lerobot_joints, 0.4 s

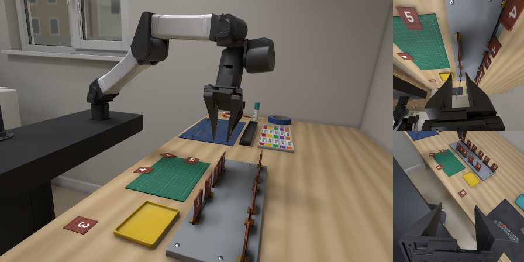R joints -22 -62 149 70 50 120, 224 -217 200, 52 48 -71, 71 -70 5, 75. L joints 18 57 35 79 60 -71, 533 97 112, -2 -52 -86, 100 -3 -1, 30. Camera 604 -447 278, -23 93 -28, 97 25 6
{"right_j1.pos": -22.0, "right_j2.pos": -61.8, "right_j3.pos": 148.8, "right_j4.pos": 69.6, "right_j5.pos": 50.4, "right_j6.pos": 120.0, "right_grip.pos": 100, "left_j1.pos": 17.8, "left_j2.pos": 57.0, "left_j3.pos": 35.4, "left_j4.pos": 78.6, "left_j5.pos": 60.0, "left_j6.pos": -71.2, "left_grip.pos": 40}

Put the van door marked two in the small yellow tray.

{"right_j1.pos": -22.0, "right_j2.pos": -61.8, "right_j3.pos": 148.8, "right_j4.pos": 69.6, "right_j5.pos": 50.4, "right_j6.pos": 120.0, "right_grip.pos": 100, "left_j1.pos": 17.8, "left_j2.pos": 57.0, "left_j3.pos": 37.4, "left_j4.pos": 78.2, "left_j5.pos": 59.6, "left_j6.pos": -72.4, "left_grip.pos": 40}
